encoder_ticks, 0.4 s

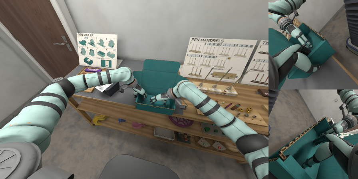R joints 54 34 -43 92 99 -79 -25, 496 -36 855, 16 4 -99, -8 100 3, 73, tips 9 -1 105, 18 85 105, 3 85 106. L joints 70 49 -65 91 116 -69 -21, 498 93 869, 0 8 -100, -3 100 8, 25, tips 13 -23 103, 18 -60 105, 4 -62 105. Torso joints 230. Base. Camera 143 23 1354, 65 19 -74, 24 -97 -3
2660,2438,1560,3098,3174,1146,1765,73,9,-1,105,18,85,105,3,85,106,2850,2608,1303,3085,3364,1262,1811,25,13,-23,103,18,-60,105,4,-62,105,230,0,0,2048

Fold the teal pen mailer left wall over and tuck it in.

2660,2440,1559,3106,3171,1146,1771,80,16,-12,103,18,85,106,3,84,106,2851,2612,1303,3093,3362,1262,1816,9,13,-31,102,18,-51,104,4,-57,105,230,0,0,2048
